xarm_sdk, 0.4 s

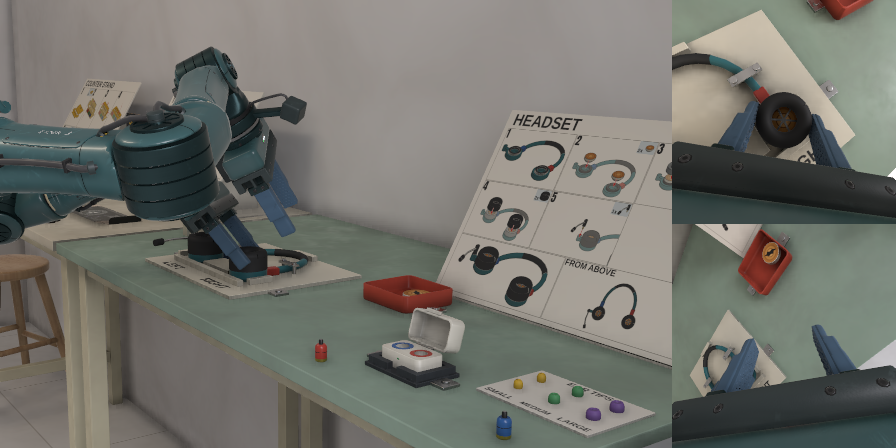R 449 -352 143, 54 -11 -84, -68 -64 -35, 64. L 541 -170 43, 34 -54 -77, -85 -52 -1, 58. Camera -391 -1225 349, 72 67 -18, 68 -73 1
right.set_servo_cartesian([448.9, -351.6, 143.3, -157.1, -24.7, -56.8])
right.set_gripper_position(492)
left.set_servo_cartesian([540.7, -170.0, 42.6, -179.6, -39.3, -58.6])
left.set_gripper_position(447)

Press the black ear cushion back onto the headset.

right.set_servo_cartesian([448.7, -351.6, 143.0, -157.1, -24.7, -56.8])
left.set_servo_cartesian([540.7, -170.2, 42.6, -179.7, -39.2, -58.5])
left.set_gripper_position(617)
